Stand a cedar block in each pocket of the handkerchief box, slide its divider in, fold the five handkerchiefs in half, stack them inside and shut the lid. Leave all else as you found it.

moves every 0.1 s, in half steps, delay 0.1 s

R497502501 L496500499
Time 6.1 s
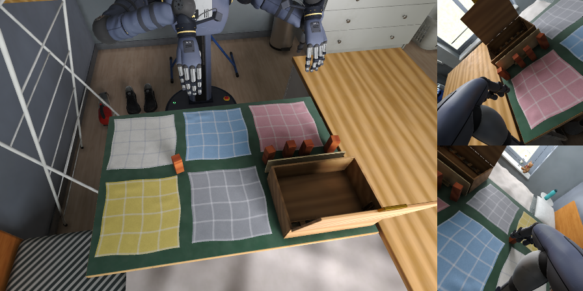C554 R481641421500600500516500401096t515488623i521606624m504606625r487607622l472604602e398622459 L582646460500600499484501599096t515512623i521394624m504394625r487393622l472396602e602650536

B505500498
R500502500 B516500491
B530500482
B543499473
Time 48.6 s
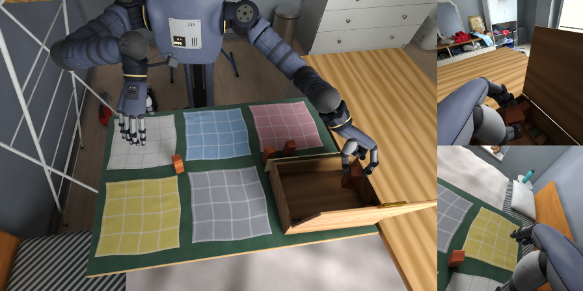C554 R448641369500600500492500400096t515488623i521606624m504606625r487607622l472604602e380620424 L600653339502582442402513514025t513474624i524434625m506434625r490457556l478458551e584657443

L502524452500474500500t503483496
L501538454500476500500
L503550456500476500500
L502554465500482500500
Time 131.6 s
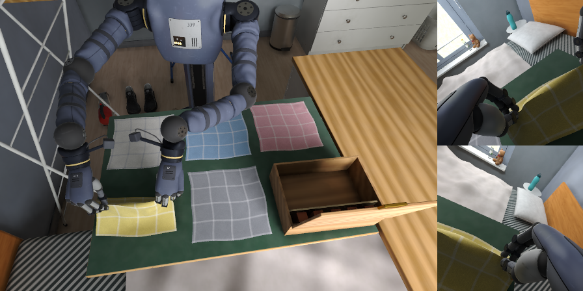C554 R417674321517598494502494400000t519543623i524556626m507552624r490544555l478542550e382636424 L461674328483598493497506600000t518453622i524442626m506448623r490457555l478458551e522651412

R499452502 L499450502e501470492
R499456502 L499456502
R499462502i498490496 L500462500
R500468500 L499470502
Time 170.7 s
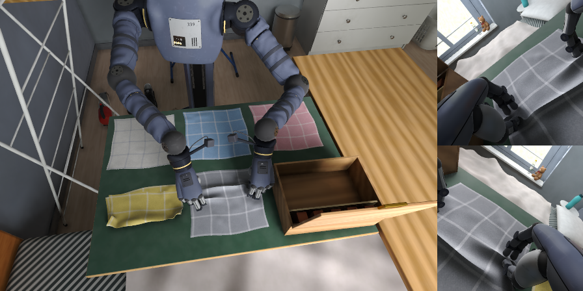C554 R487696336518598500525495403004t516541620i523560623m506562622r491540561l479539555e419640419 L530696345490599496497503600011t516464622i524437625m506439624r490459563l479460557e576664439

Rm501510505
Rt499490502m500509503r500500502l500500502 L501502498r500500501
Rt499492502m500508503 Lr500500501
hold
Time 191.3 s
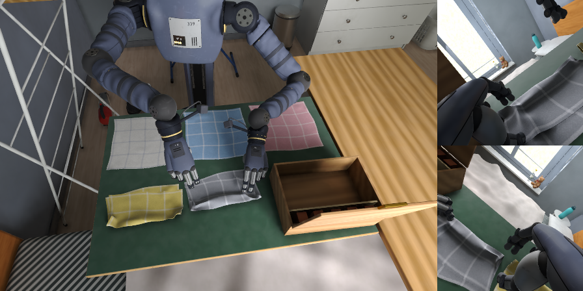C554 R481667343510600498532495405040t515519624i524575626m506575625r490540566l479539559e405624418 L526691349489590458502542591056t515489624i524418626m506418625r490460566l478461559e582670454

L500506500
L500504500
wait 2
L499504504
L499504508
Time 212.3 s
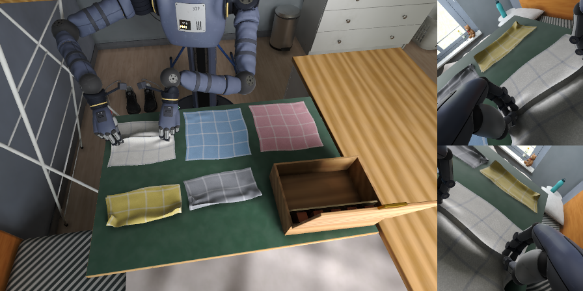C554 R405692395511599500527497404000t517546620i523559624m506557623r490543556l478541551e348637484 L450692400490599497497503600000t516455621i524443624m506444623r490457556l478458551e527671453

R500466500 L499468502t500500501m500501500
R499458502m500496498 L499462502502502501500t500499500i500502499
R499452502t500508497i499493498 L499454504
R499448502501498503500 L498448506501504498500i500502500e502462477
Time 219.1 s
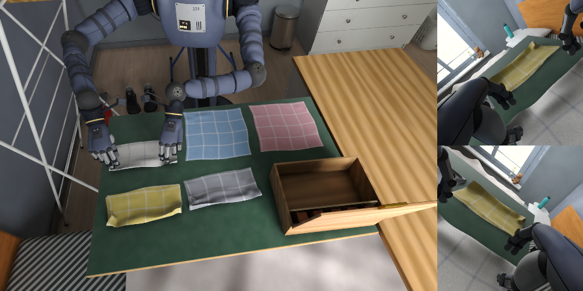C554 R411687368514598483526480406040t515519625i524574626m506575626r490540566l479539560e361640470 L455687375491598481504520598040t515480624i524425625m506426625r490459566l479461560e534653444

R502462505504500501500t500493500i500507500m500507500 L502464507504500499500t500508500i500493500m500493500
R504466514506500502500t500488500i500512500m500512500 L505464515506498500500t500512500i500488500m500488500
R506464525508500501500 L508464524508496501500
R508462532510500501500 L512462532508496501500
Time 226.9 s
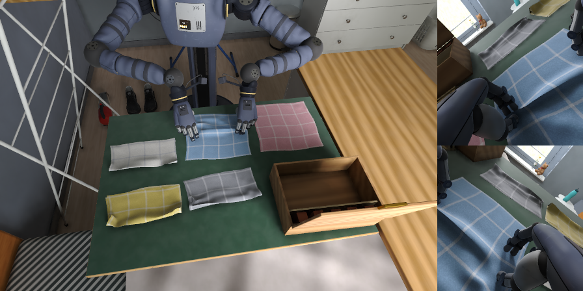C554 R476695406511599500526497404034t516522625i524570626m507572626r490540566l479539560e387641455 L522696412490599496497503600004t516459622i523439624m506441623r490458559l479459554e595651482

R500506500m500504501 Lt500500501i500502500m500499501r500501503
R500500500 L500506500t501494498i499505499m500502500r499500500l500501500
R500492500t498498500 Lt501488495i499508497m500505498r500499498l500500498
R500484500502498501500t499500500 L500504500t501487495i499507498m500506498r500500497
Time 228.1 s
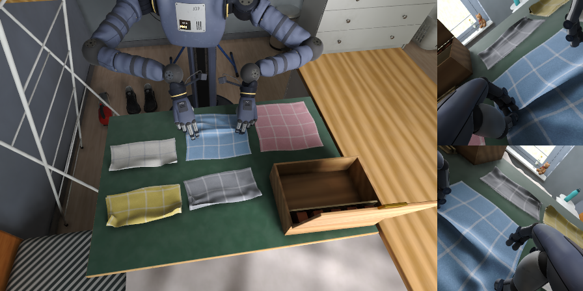C554 R476690407510599502527499404059t514510625i524584626m507584625r490540566l479539560e387638454 L522696412490599497497503600000t516456622i523443624m506444623r490457556l478458551e595651482

R500498500
R500496500
Li499508497
hold
hold
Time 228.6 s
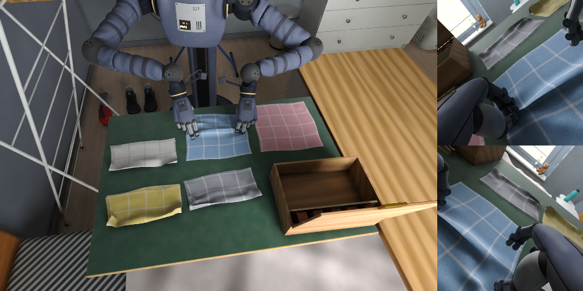C554 R476690407510599502527499404060t514509625i524584626m507584625r490540566l479539560e386638454 L522696412490599497497503600000t516456622i524443624m506445623r490457556l478458551e595651482

hold
R503506499
R504510499
R504514499
R503516497
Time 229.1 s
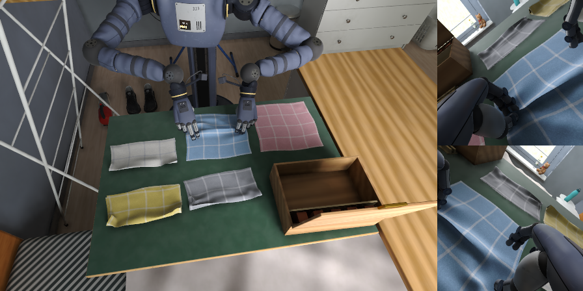C554 R476691407510599502527499404060t514509625i524584626m507584625r490540566l479539560e387639454 L522696412490599497497503600000t516456622i524444624m506445623r490457556l478458551e595651482

R503516499
R502516501
R500514500
R500512500
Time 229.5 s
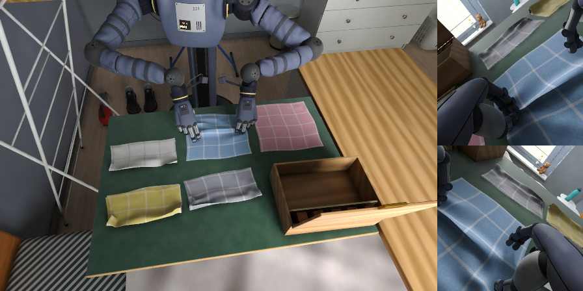C554 R477695406510599502527499404060t514509625i524584626m507584625r490540566l479539560e388640454 L522696412490599497497503600000t516456622i524444624m506445623r490457556l478458551e595651482

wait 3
Rt501501500m500500501
Rt501503500i500499500m500499501
Rt501511499i500495500m500495500r500501498l500500498
Rt501518498i499491499m500491498r500500497
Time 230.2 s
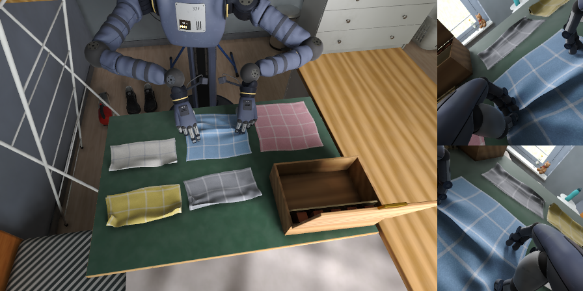C554 R477695406511599501527499404059t515510625i524584626m506584625r490540566l479539560e388641454 L522696412490599497497503600000t516456622i524444624m506445623r490457556l478458551e595651482

R500504500502500501500t501517497i499490499m500489498l501500497
Ri500492499m500490499r500500497
R500502500t500505500i500495500m500494500r500500497l501501497
Rt499499501
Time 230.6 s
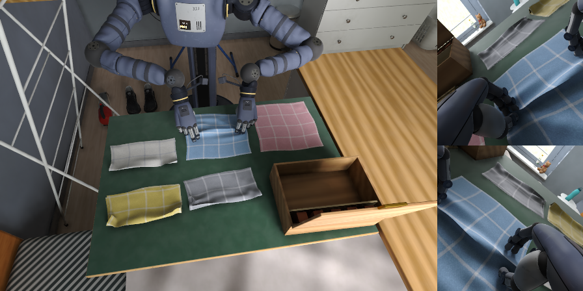C554 R477695406510599502527499404031t516528622i523573625m507574624r490540562l479539557e388641454 L522696412490599497497503600000t516456622i524444624m506445623r490457556l478458551e595651482

R499504502t499497501r500500497l500500498
Ri500499500m500497501r500501498l500500498
R500506500t500497501l500501499
Rt500497501r500501501l500501500
Rt500492501i501505501m499504501r500499507l500499506
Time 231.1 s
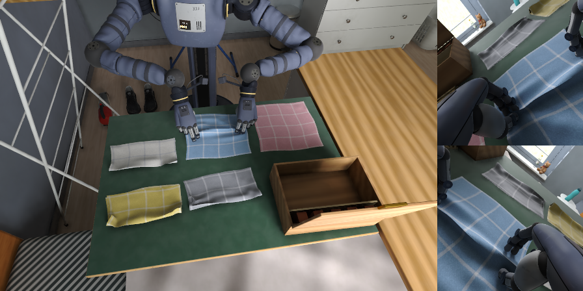C554 R477695406510599501527499404031t515525623i523571625m507573625r490541559l479540554e388641454 L522696412490599497497503600000t516456622i524444624m506445623r490457556l478458551e595651482

Rt500486501i501510501m499510501
R500500500500500500500t500484501m499512501 L500500500500500500500
Rt500484500m500513501
hold
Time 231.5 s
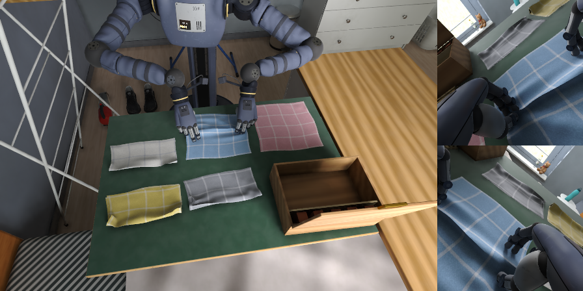C554 R477695406510599501527499404047t515517624i524579626m506578625r490540566l479539560e388641454 L522696412490599497497503600000t516456622i524444624m506445623r490457556l478458551e595651482

Rt500500499m500506501
Rt500504500m500504500
Lt501487495
R501504498m500502500
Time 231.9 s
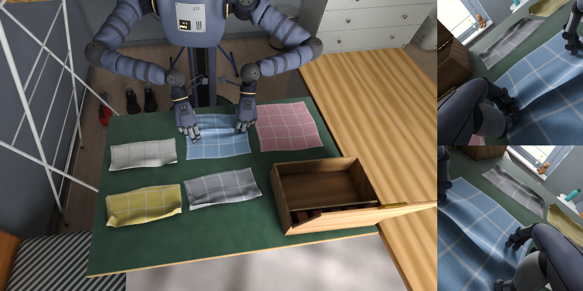C554 R477695406510599501527498404058t515510624i524580626m506584625r490540566l479539560e388641454 L522696412490599497497503600000t516456622i524444624m506445623r490457556l478458551e595651482

Rt500502500i500499499m500497500 Lt500490496i498506498m500504498
Rt500506500i499496499m500498500r500501499l500500499
R500504500t501514499i499493499m500494500r500500497l501500498
Rt501522497i499490499m500491499l501500497 Lt500496499i499504499m500502500
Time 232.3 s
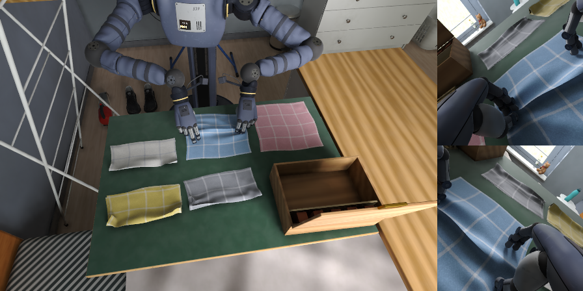C554 R477695406510599501527498404053t515513624i524578625m506584625r490540566l478539559e388641454 L522696412490599497497503600000t516456622i523443625m506445623r490457556l478458551e595651482

R500506500t501521497i499491499m500490499r500500497 Lt500498499i500503499m500501500
Ri500492499m500490498r500500497l501500497
Rt500503500m500492500r500500497 Lt500496499i500504499
Rt499497501i500498500r500500497l501500498
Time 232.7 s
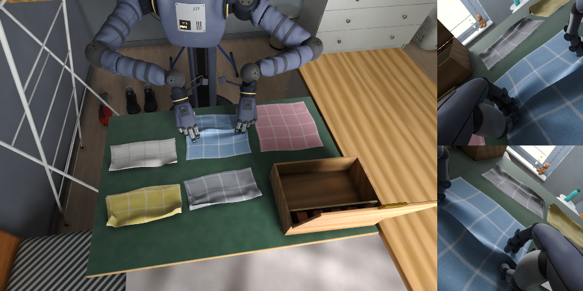C554 R477696406510599501527498404022t516534621i523567624m506575624r490540562l479539556e388641454 L522695412490599497497503600000t516457622i524444625m506445624r490457556l478458551e595651482

Rt499495502i500500501m500497501l500500498
Rt499493501i500503501m500498500r499500500l500501500
Rt499490502i501506501m500500501r499501504l500500503 Lt500495498m500502499
Rt500489501i501508501m500501501r500500504
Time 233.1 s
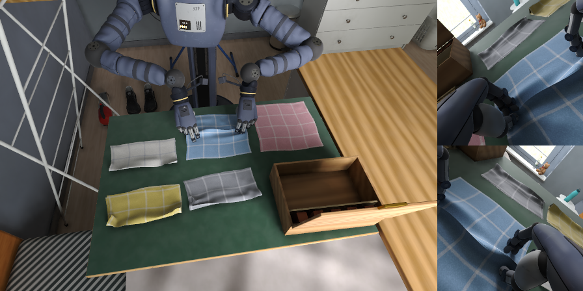C554 R477695406510599501527498404028t515528623i523568625m506574624r490540560l479539554e388641454 L522695412490599497497503600000t516457623i524444625m506445624r490457556l478458551e595651482

Rt500490501r500499503l500499503
Rt500490501m500502501r500500502l500500502
Rt500492501r500500502
Rt500493501l500500501
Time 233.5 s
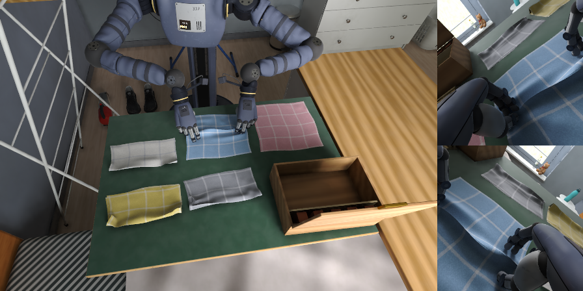C554 R477695406510599501527498404040t515520624i524575626m506575625r490540565l479539559e388641454 L522695412490599497497503600000t516457623i524444625m506445624r490457556l478458551e595651482

Rt500498501i500499500m500501501l500500501
Rt500505500i499497500m500498500r500501500
R499504502t500510498i499495499m500496499r500501498l500501498
Rt500512498i499494499m500494499r500500497l501500497
Rt501513498i500494499m500493499r500500497l501501497
Rt501512497i500493499m500492498r500500497l501501498 Lt500494497i499505498
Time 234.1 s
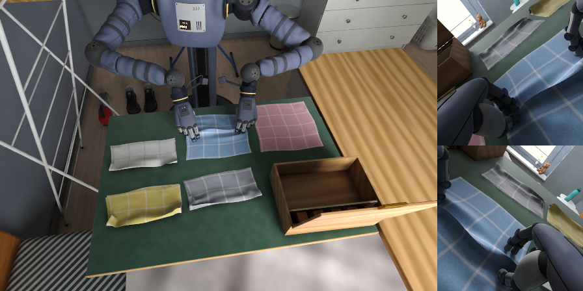C554 R477695406510599501527498404029t515527623i523570625m506573624r490540564l479539558e388641454 L522696412490599497497503600000t516457623i524444625m506445624r490457556l478458551e595651482

R499504502t500505499i500496499m500494499r500500497l501501498 Lt500492497i498506498m500503499
R499504502500500500500t500508498i500494499m500493499r500500497l500500498
R500504500t500502500i500498500m500496500r500500497l500500498
Rt500499501l500500498
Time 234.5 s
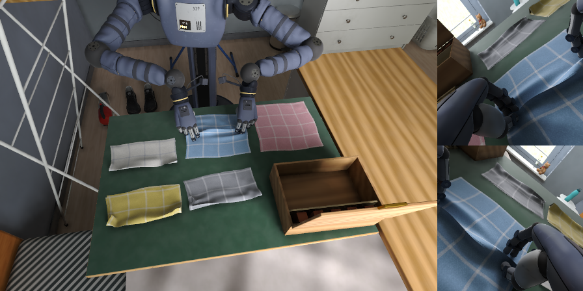C554 R477696406510599501527498404013t516537621i523564624m507567624r490540560l479540555e388641454 L522695412490599497497503600000t516457623i523444625m506445624r490457556l478458551e595651482

Rt499495502i500501501m500498501r500501498l500501498
Rt499495502m500499501
Rt499495502i500501501r499502500l500501500
R501506503r499501502l500500502
Rt500497501r500500503l500499503
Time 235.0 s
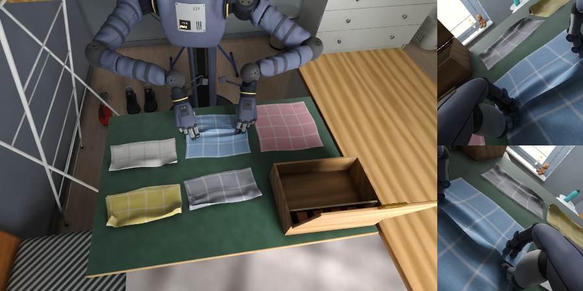C554 R477695406510599500527498404015t515535623i523563625m507565624r490542558l478541553e388641454 L522695412490599497497503600000t516457623i523444625m506445624r490457556l478458551e595651482

Rr500499503
Rr500499503l501499502
Rt500498501i500499500m500499501r500500503l501499502
Rt500505499i500496499m500496500r500500501
Rt501512496i499493498m499492498r500501498l500500499
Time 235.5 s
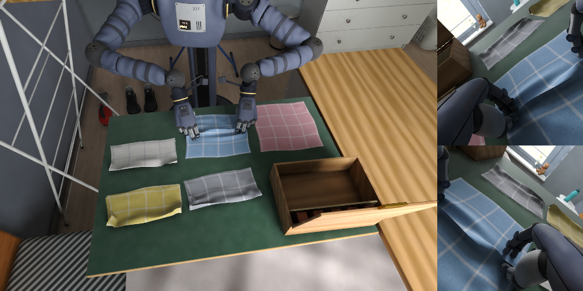C554 R477695406510599500527498404015t515535623i523563625m507565624r490541562l479540556e388641454 L522695412490599497497503600000t516457623i523444625m506445624r490457556l478458551e595651482

Rt502516494i499491497m499490497l500500498
Rr500500497 Lt501490497m500504499
Rr500500497l501501498 Lt501488495i499507497m500505498
Ri499495499l501501498 Lt501487494i499508497m500506497
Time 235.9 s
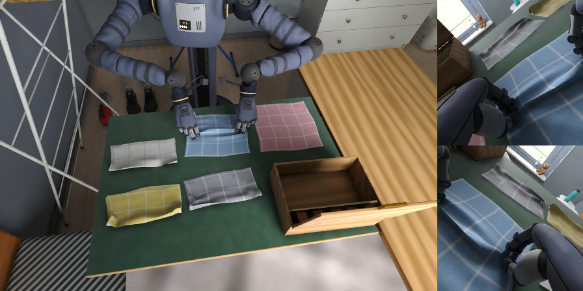C554 R477696406510599501527498404000t516545620i523558623m506558622r490541560l479539555e388641454 L522695412490599497497503600000t516457623i523444625m506445624r490457556l478458551e595651482

Rm500497500r500501497l501501498 Lt501485494i499509497m500507497
Rt501507498i499494499l500501498
Rm500496499
R497500501t501508497i500493498r499501498 L500498500
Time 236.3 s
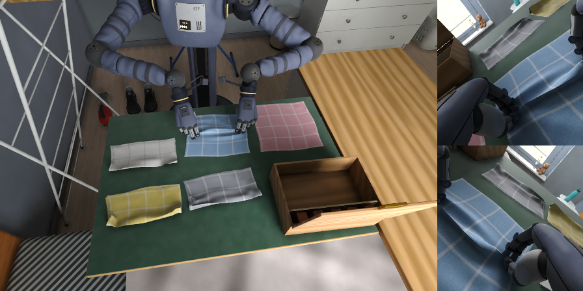C554 R477696406510599501527498404000t516545620i523557624m506557623r490542557l479541552e388641454 L522695412490599497497503600000t516457623i524444625m506446624r490457556l478458551e595651482

R498494499500500500500t501509497m500495499l500501499 L500494500i498510496
R500488500i499492498 L500488500
R500480500498500499500t500510496 L500482500t501484493
R500478500i498492497m500495498 L500480500t500486494i498509497
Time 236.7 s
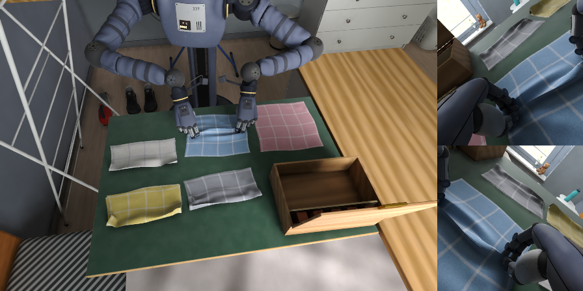C554 R477695406510599501527498404000t517545621i524557625m506555623r490543556l478542551e388641454 L522694412490599497497503600000t517456623i524444625m507445624r490457556l478458551e595650482

R499476497t501511496i499491497 L500478500t500492497i498506498m499504498r499500499
R499472497 L500474500t499495498i498504498m499502499
R500468500 L499470502
R499460502t500512495i498491497m499494498 L499462502500502500500
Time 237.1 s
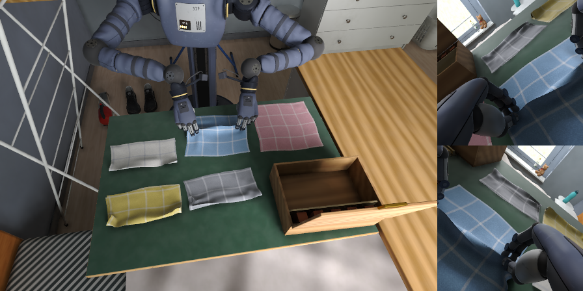C554 R477690406511599500527497404000t517545622i524556625m506555624r490543556l478542551e387638454 L522690412490599497497503600000t516457623i524444625m506445624r490457556l478458551e595649481

R499456502500498500500 L499456502500504500500
R499450502 L499450502501504498500
R499448502502496501500t500513495 L499448504501504498500
R499446502501496503500m500495497 L497446503501504498500
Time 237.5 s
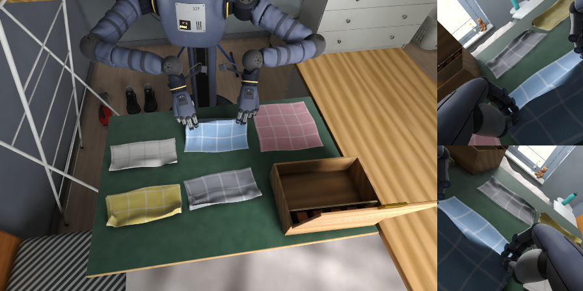C554 R477681406511599500528497404000t517544622i524556625m505554624r490543556l478542551e387633454 L522681413490599497499503600000t516457623i523444625m506445624r489457556l478458551e595646480

R499448502501496503500 L499446504503504499500
R501450503i498490496m500494497 L499450502502504501500
R499454504 L499454502500504500500
R499462504500498500500 L499462502501504498500
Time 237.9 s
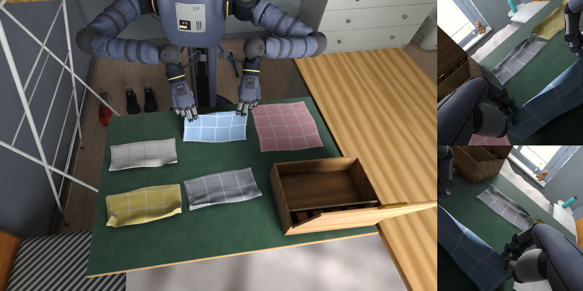C554 R477669406509600501530498405000t517545622i524556625m505554624r490543556l478542551e387627453 L521669413491600498502502600000t516457623i523444625m506445624r489457556l478458551e595642478

R499470502 L499470502
R498482499501498503500 L499482502
hold
hold
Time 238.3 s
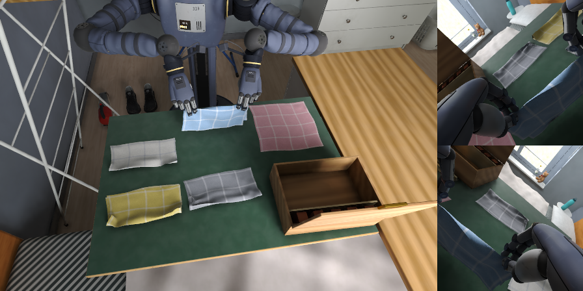C554 R476663407509600501531499405000t517545622i524556625m505554624r490543556l478542551e387623453 L521663414491600499504502600000t516457623i523444625m506445624r489457556l478458551e594641476

hold
hold
hold
hold
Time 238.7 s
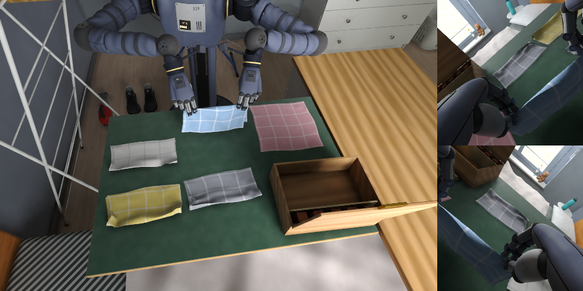C554 R476663407508600502532499405000t517545622i524556625m505554624r490543556l478542551e387623453 L521663414491600499504502600000t516457623i523444625m506445624r489457556l478458551e594641476

R501504496 L500504494
R501510490498500499500 L501508490
R501514485 L503514486498500499500
R502516484 L503516484
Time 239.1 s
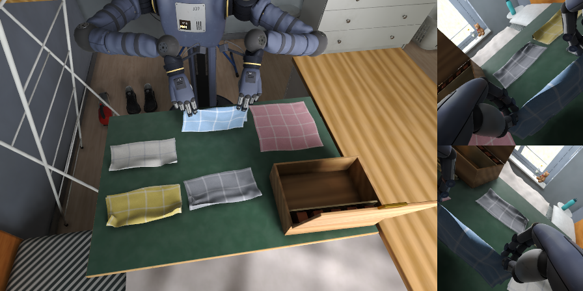C554 R477664406508600501532498405000t517545622i524556625m505554624r490543556l478542551e387623453 L522664413491600499504502600000t516457623i523444625m506445624r489457556l478458551e594641476

R503518484498500499500 L502518482497500501500e503500503
R504520482 L502520482
R502522477496500499500 L505520479496500501500
R502522475 L504522476
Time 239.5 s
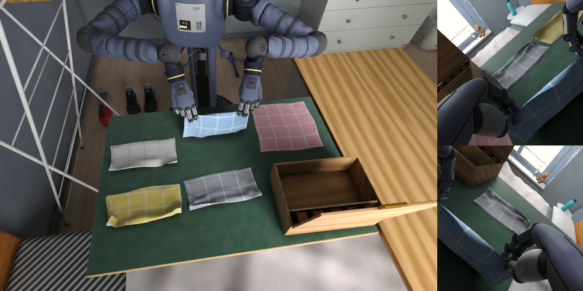C554 R477668402509600500532497405000t517545622i524556625m505554624r490543556l478542551e388626452 L522667409491600497504503600000t516457623i523444625m506445624r489457556l478458551e594641476

R503526473496500499500 L505524474496500501500
R506528472494500498500 L504528472496500501500
R504528472494500498500 L504530472494500500500
R504528470494500498500 L504528470494500500500
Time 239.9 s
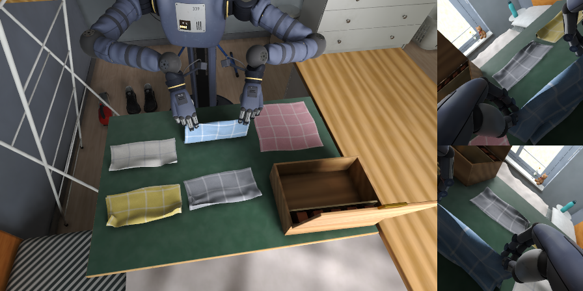C554 R478673396510599497532494405000t517545622i524556625m505554624r490543556l478542551e390629452 L523673403491599495504506600000t516457623i523444625m506445624r489457556l478458551e594644476

R504528472494500498500 L506528470494500500500
R504526472494500498500 L506526472
R505524474494500498500 L505524474496500501500
R505524474494500498500 L502524475494500500500
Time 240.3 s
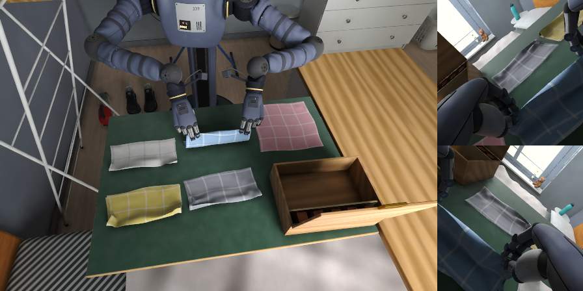C554 R479679390511599494532491406000t517545622i524556625m505554624r490543556l478542551e392633452 L525679397491599491504510599000t516457623i523444625m506445624r489457556l478458551e593647476

R504524476 L502524475494500500500
R502524475496502499500 L505522474496500501500
R502522475494502498500 L505522474496500501500
R504520476494500498500 L504522476496500501500
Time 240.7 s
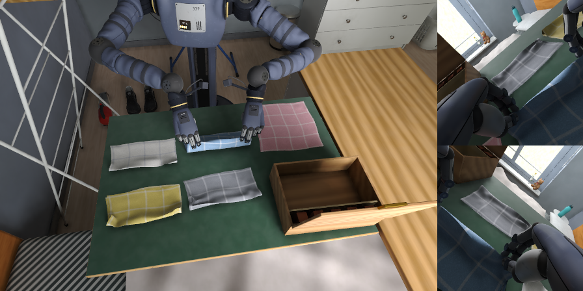C554 R480684384512599491531487406000t517545622i524556625m505554624r490543556l478542551e395636451 L525684391491599487504513599000t516457623i523444625m506445624r489457556l478458551e591649475

R504518478 L504520478496500501500
R503518480496500499500 L502516482496500501500
R502514484 L503514484
R502510488496500499500 L502510488497500501500
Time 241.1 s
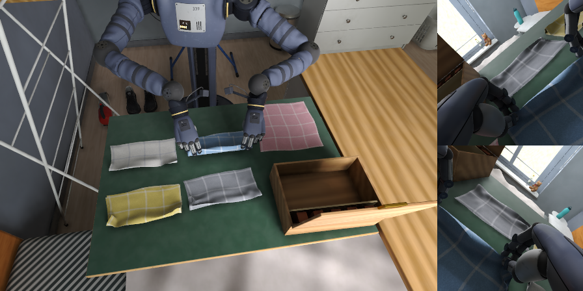C554 R481688379513598488531484406000t517545622i524556625m505554624r490543556l478542551e398638451 L526688386491598484504516599000t516457623i523444625m506445624r489457556l478458551e590651475

R500506494 L500506494
L499502497498500499500
hold
hold
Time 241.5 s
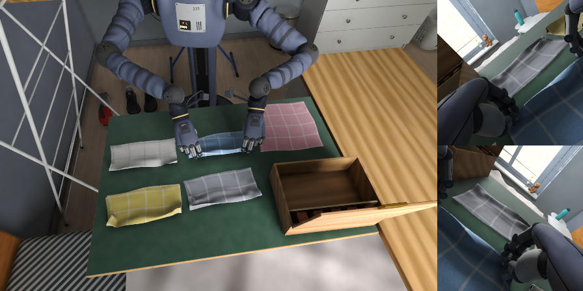C554 R481690378514598486531483407000t517545622i524556625m505554624r490543556l478542551e399639451 L526690385490598483504517598000t516457623i523444625m506445624r489457556l478458551e589652475

Li500504499
Rt500506497i498495498m501499499r500499502l500499501 Lt500500499i500501500m500499500r500501502l500501501
Rt499493501i499504500m501506501r500498506l501499503 Lt499509501i500495500m501493500r501502506l501503503
Rt498484502i500509500m501512501r501497507l501498507 Lt499515501i500490500m501489501l501502505
Rt498482502i500510500m500512501r500499507l500498504 Lt499515502r500501508
Rm500508501l500499502 Lm500494501l500500503
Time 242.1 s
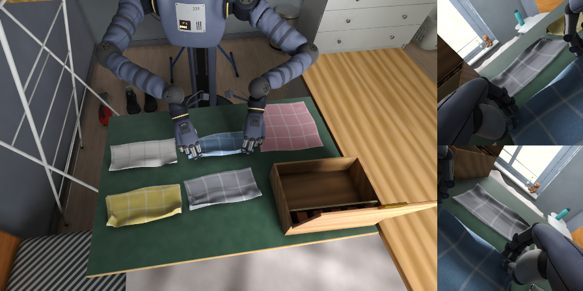C554 R481690378514598486531483407005t516539623i523559625m506559624r490540561l479541554e399639451 L526690385491598483504517598009t515464624i523440625m506439624r490459560l478461554e589652475

Rt500495500i500503500r500501503l500500502
Rt500499500r500500502 Ll500500502
hold
Rl500500501 Ll501500502
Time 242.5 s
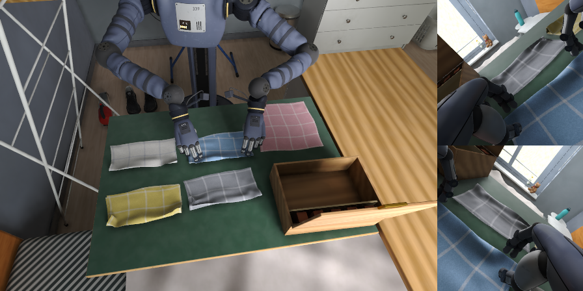C554 R481690378514598486531483407025t515527624i524566625m506567625r490540566l478540558e399639451 L526690385491598483504518598024t515473625i524434625m506434625r490459566l478460557e589652475

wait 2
R500488500502500501500t500491500i500509500m500509500 L500488500t500508500i500492501m500492500
R500476500t500490500i500510500m500510500l501499501 L500476500502500501500t500510500i500489501m500490500
R501466498502500501500t500491500i500509500 L500466500i500491500m500491500
R500464500502500501500t500497500i500502500m500502500 L499466502504500499500t500501500i500499500m500499500
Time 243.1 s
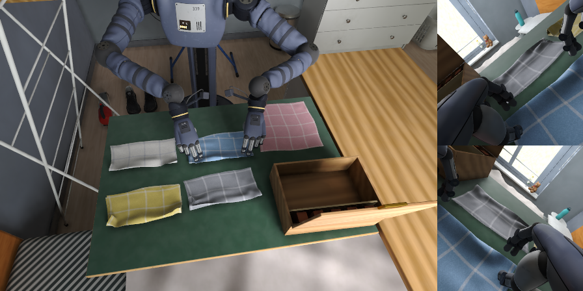C554 R481687378514598487531483406037t515521624i524573625m506574625r490540566l478539559e399638451 L527687384490598483504517598036t515479625i524428626m506428626r490459566l479461559e589651474

R499464504504500501500t500492500i500508500m500508500 L500464506504498499500t500506500i500494500m500494500
R498466512506502500500t500492500i500508500m500508500 L498466512506498500500t500509500i500491500m500491500
R495466520506504500500 L498466518506498500500
R495466526506504500500 L498466525506496500500
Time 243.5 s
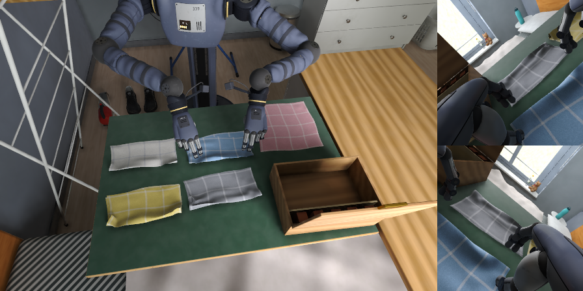C554 R481680379513599490531486406054t515513624i524581625m506582625r490540566l479539560e399634450 L526680386490599486503514599051t515486625i524420626m506420626r490459566l479461559e589649473

R494468528508504501500 L498468531506496502500m500499500e508482503
R494472530508504501500 L498470531508496503500e509480503
R495474526506504502500 L500476525508496501500
R497480520504502501500 L497482520
